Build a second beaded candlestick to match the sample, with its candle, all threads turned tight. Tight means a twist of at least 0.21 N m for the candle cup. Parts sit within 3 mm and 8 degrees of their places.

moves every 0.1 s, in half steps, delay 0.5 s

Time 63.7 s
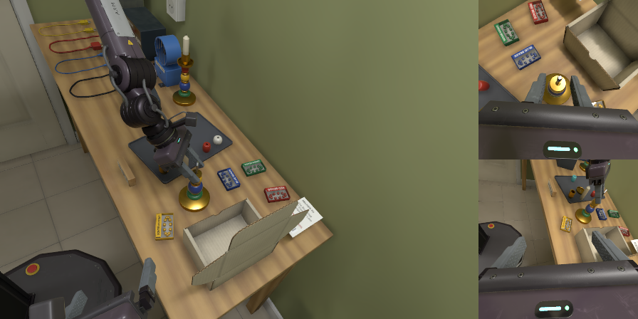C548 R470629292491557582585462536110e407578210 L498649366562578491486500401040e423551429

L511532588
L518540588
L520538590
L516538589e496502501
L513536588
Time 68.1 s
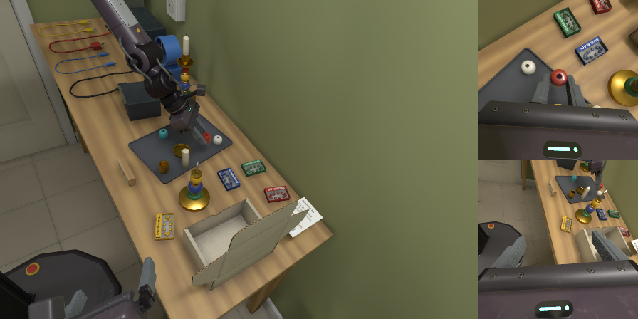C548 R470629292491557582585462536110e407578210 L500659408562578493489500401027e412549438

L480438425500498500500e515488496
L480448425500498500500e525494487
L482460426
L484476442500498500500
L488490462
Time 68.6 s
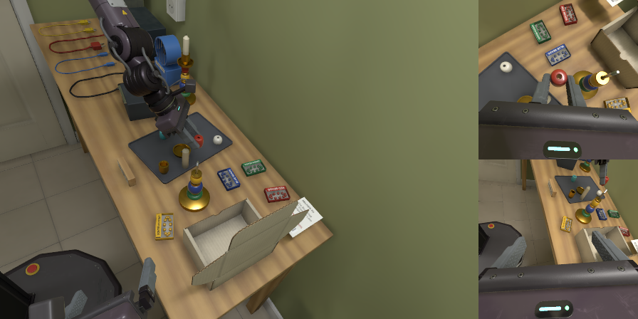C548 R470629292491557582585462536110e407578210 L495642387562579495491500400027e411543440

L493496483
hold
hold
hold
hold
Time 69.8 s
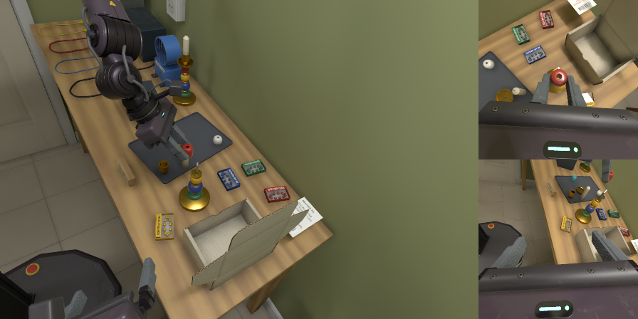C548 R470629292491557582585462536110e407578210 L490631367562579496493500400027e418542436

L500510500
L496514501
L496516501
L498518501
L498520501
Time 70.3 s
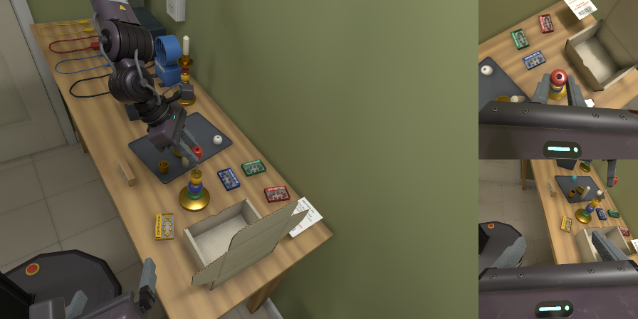C548 R470629292491557582585462536110e407578210 L496632367562579496493500400027e421543434

L498528501
L496534501
L496532501
L496526501
L498518501
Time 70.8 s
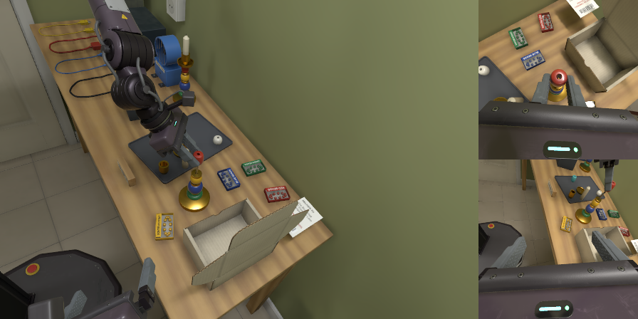C548 R470629292491557582585462536110e407578210 L497636367562578496493500400027e422545433

L498512501
hold
hold
hold
L497500503500500500540
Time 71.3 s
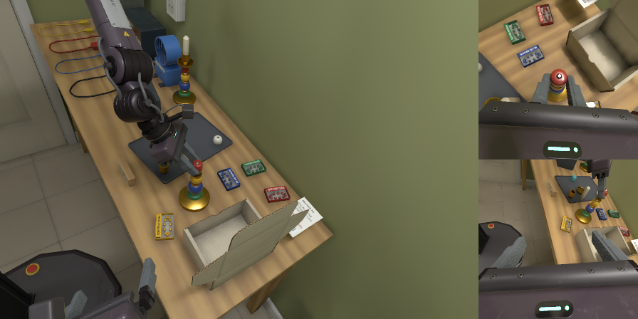C548 R470629292491557582585462536110e407578210 L497645367562578496493500400027e423549430

L497500503500500500540
L498500501500500500540
L498500501500500500540
L496500501501500502540
L498498501500500500531
hold
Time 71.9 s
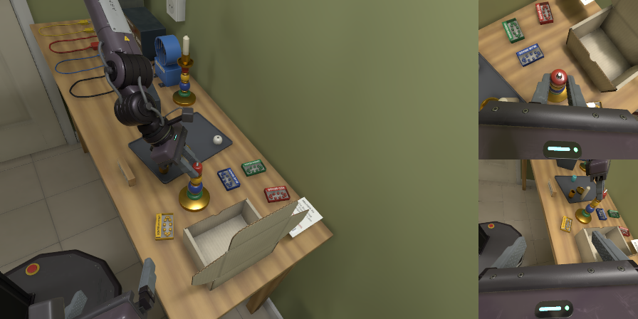C548 R470629292491557582585462536110e407578210 L497646367562578496493500400027e423550430

hold
L494496502
L484490502
L471482506
L450472515500502500500e474476528
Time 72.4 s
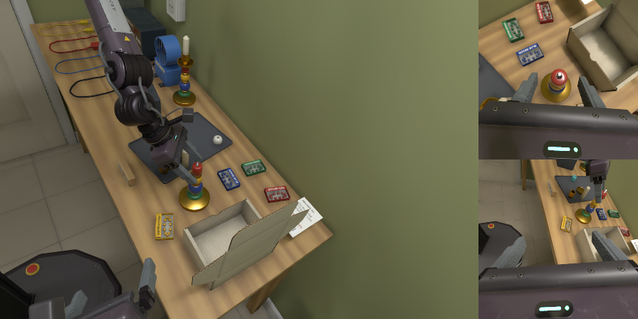C548 R470629292491557582585462536110e407578210 L497647367562578496493500400067e423550430

L437464529501504502500
L452472559501508502500
L473490586501512502500
L487510599499514502500
L496526599499514502500
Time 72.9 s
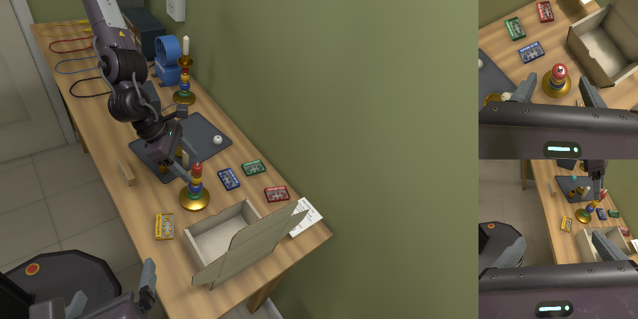C548 R470629292491557582585462536110e407578210 L492644367562578496493500400070e421549432

L499546587501514502500
L498564577501512502500e484518502
L496572569501510502500e497530495
L494570562501508502500
L495552545500506500500
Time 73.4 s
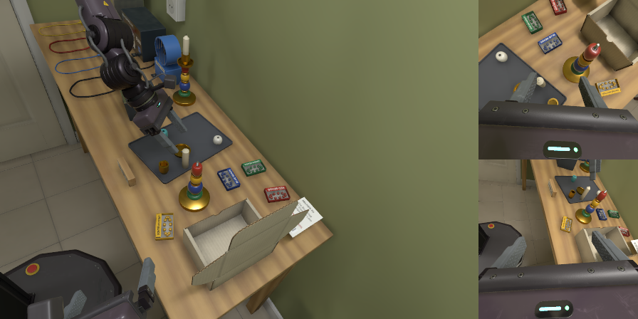C548 R470629292491557582585462536110e407578210 L483641387560579490483500401070e405540443

L497534528500504500500
L497514513
L499502502
L498498499502500499500
hold
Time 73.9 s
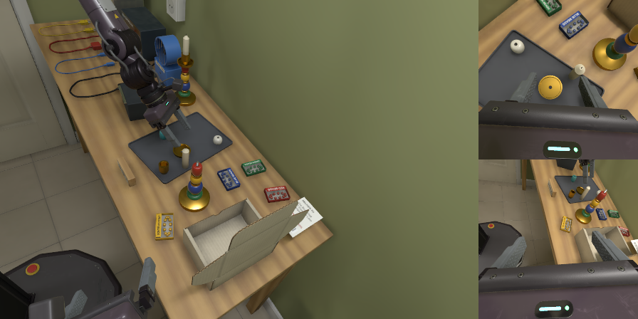C548 R470629292491557582585462536110e407578210 L483659407557581484473500404070e401544444

hold
hold
hold
L499498498
hold
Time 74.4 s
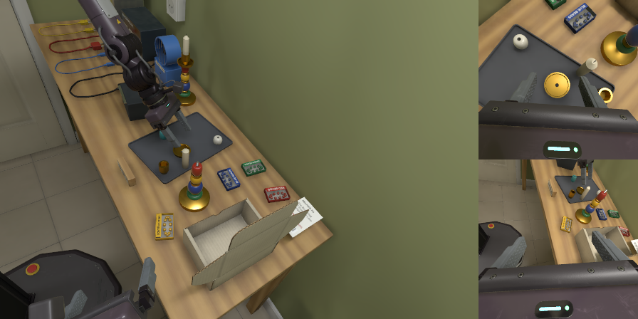C548 R470629292491557582585462536110e407578210 L483662410557581484472500404070e402546443

L499498498
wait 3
L498516501
L498536501
L498550499
L499556498
L498546499
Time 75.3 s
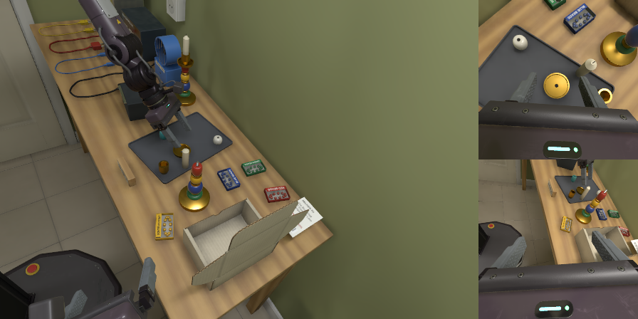C548 R470629292491557582585462536110e407578210 L483662409557581484472500404070e402546443

L498528499
L496512501
hold
L498498501
hold
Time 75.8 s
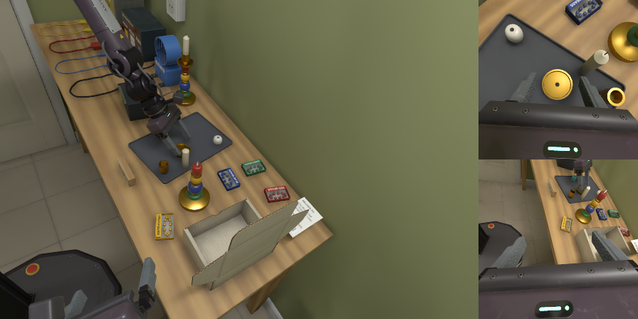C548 R470629292491557582585462536110e407578210 L484672410557581484472500404070e406553439

L500496500
L498486501
L498472501
L498450501
L498438499
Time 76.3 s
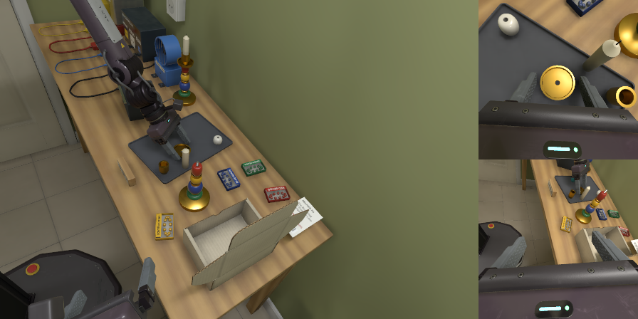C548 R470629292491557582585462536110e407578210 L483676409557581484472500404070e407556437

L498446499e488464518
L498464499
L500482500
L498494501
hold
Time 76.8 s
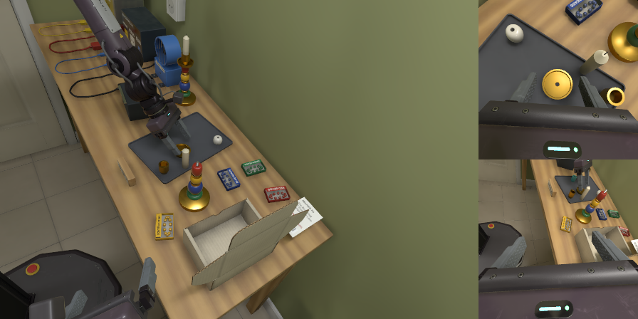C548 R470629292491557582585462536110e407578210 L484668410557581484472500404070e405552440

hold
hold
hold
hold
L499516498
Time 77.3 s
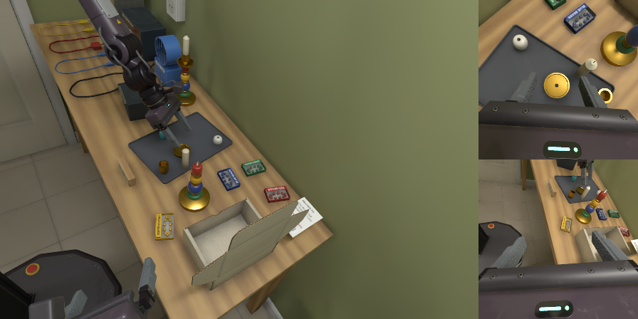C548 R470629292491557582585462536110e407578210 L483662410557581484472500404070e402546443

L499534498
L498550499
L498558499
L498546499
L498528501500500500500
L498512501
hold
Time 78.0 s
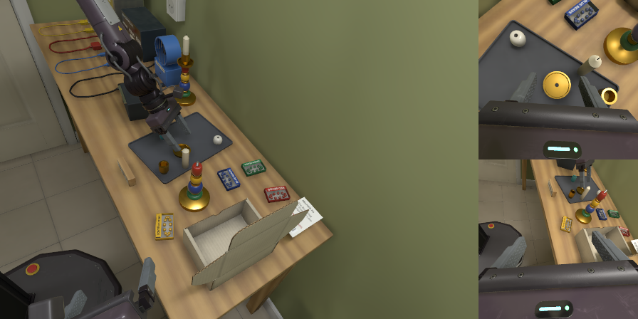C548 R470629292491557582585462536110e407578210 L483667410557581484472500404070e404548442

hold
L498484501
L498470501
L498450501
L498438499
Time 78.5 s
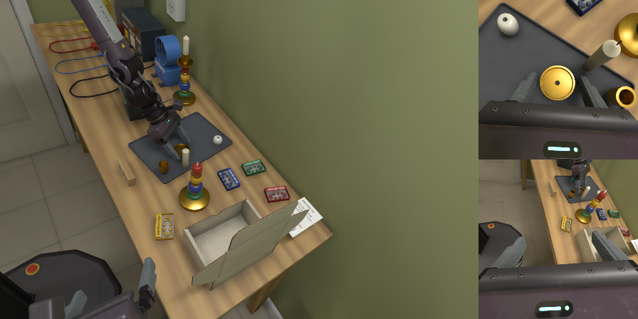C548 R470629292491557582585462536110e407578210 L483677409557581483472500404070e407556437

L498446499
L498464499
L500482500
L500492500
hold
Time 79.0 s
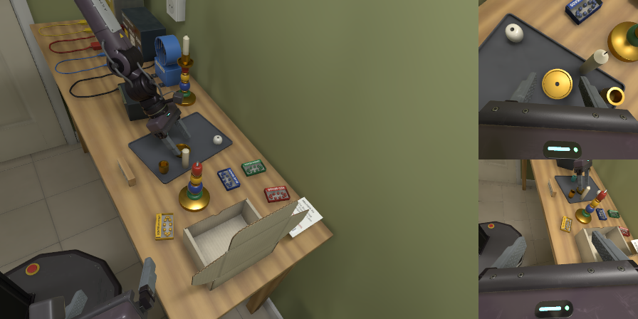C548 R470629292491557582585462536110e407578210 L483669410557581484472500404070e405551440

hold
L498510499e513502494
L498522499
L499536498
L498546501
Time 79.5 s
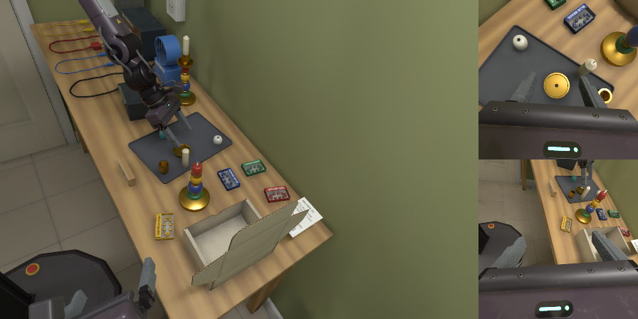C548 R470629292491557582585462536110e407578210 L483662410557581484472500404070e402546443

L498544501
L498538501
L498528499
L496516499
L498506499
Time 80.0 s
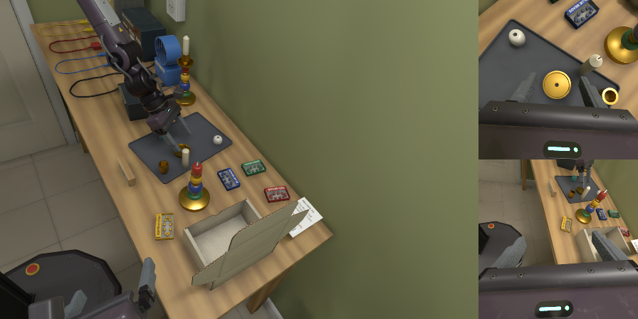C548 R470629292491557582585462536110e407578210 L483668409556581484472500404070e404549441

hold
hold
hold
L498486501
L498470501
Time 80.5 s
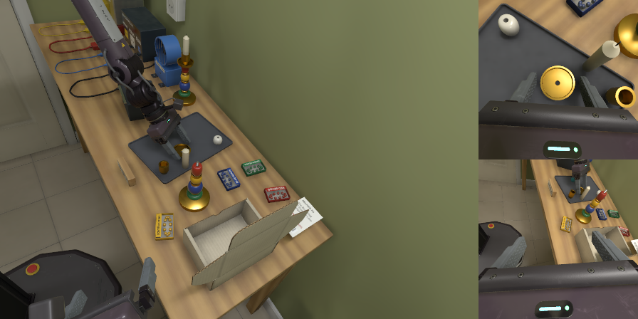C548 R470629292491557582585462536110e407578210 L483676409557581484472500404070e407555438

L498450501
L500436500
L500444500
L498464499
L498482499
hold
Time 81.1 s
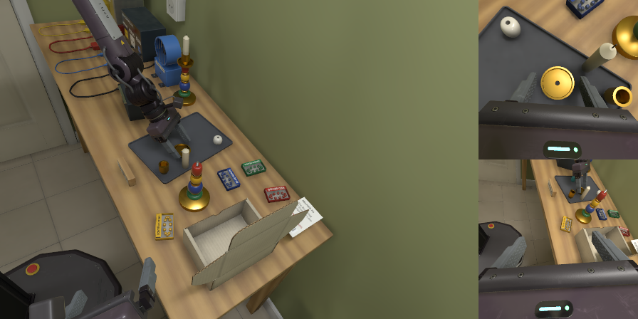C548 R470629292491557582585462536110e407578210 L483674410557581484472500404070e406553439

hold
hold
L498516501
L498536501
L498552499e529532478
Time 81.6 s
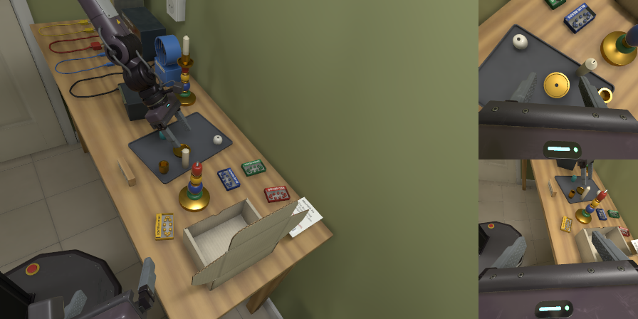C548 R470629292491557582585462536110e407578210 L483662410557581484472500404070e402546443

L499556498
L499546498
L498530499
hold
L496500501
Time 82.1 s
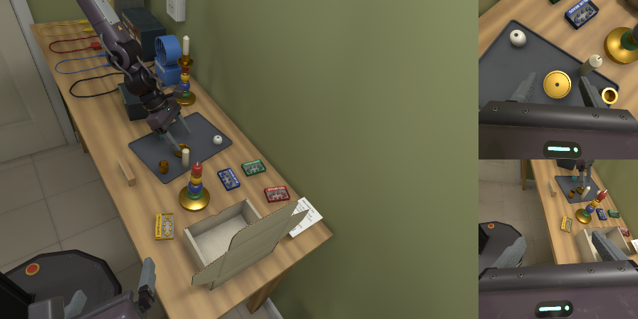C548 R470629292491557582585462536110e407578210 L483667410557581484472500404070e403549442

hold
hold
L498500501500500500481
hold
L499498498
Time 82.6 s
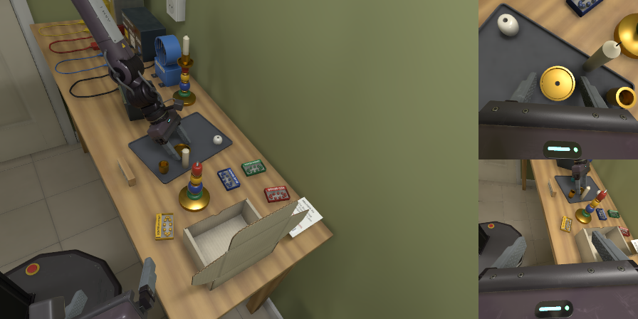C548 R470629292491557582585462536110e407578210 L484676409557581483472500404070e408555437

hold
hold
hold
L498496501
L498484501
L498468501
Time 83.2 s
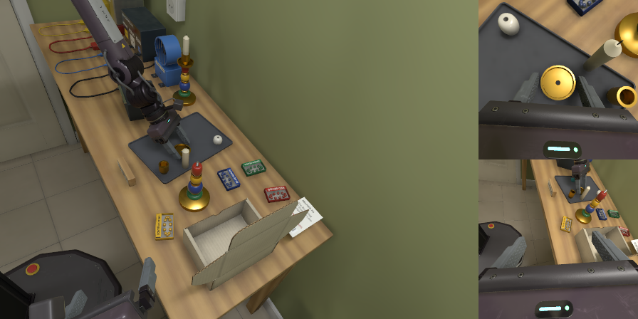C548 R470629292491557582585462536110e407578210 L483677410557581484472500404058e408555437

L498444499
L498426492
L501416481500498500500
L503416466500496500500
L505422449500494500500
L507428434500494500500e509476502
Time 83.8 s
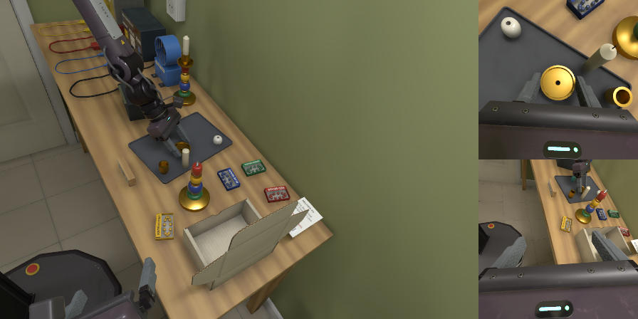C548 R470629292491557582585462536110e407578210 L483673410557581484472500404057e407553439

L507430428500492500500
L505432428500492500500
L507434428500492500500
L509438425500492500500
L507460419500492500500
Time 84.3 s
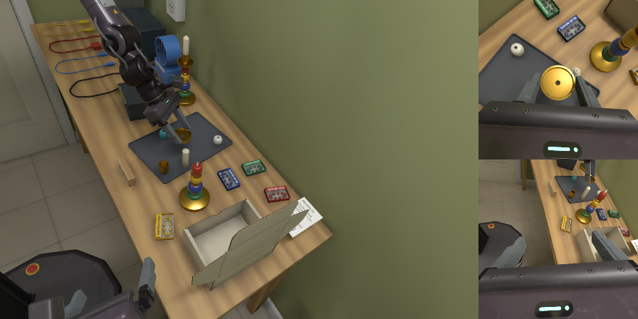C548 R470629292491557582585462536110e407578210 L484652403557581485475500403057e400542445

L507482417500494500500e564510468
L505494434500496500500e554510471
L504496460e534510479
L497498482498498499500e514504490
Le505498497
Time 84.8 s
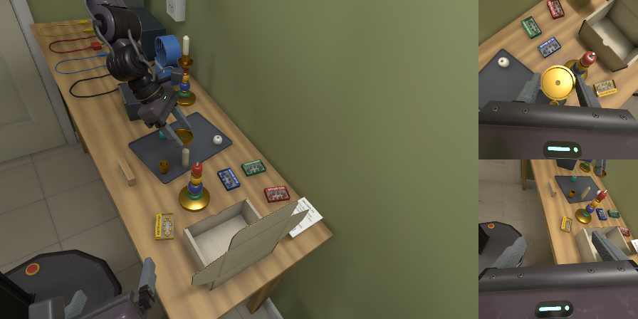C548 R470629292491557582585462536110e407578210 L486634383558581490482500402057e406538443

hold
hold
hold
hold
L510500499
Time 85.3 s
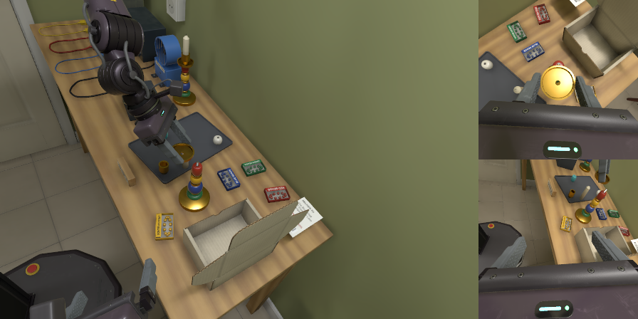C548 R470629291491557582585462536110e407578210 L488632368558581492486500401057e417541437

L524502498
L534504495
L538504494
L530500496
L518500497
